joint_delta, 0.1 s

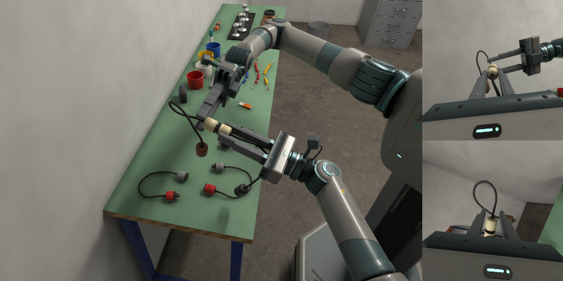R joints 110 96 -101 129 -91 18 -98, 574 -375 349, 83 53 -18, -2 -28 -96, 40. L joints 74 2 -88 114 -24 -52 -87, 536 -318 332, 53 -82 22, -85 -53 6, 31. Torso joints 642. Camera 850 141 829, -37 -63 -69, -85 53 -3

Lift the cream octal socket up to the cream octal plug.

R500501503501465502534500 L499501500500498501501490
